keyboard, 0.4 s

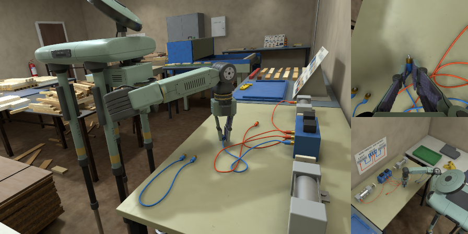R 154 371 794, 0 100 3, 100 0 5, 12. Base. Camera 1255, -3 33 94, 100 9 0

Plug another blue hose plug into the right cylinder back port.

> d7 r43 s48 k7 e23 j2 x12
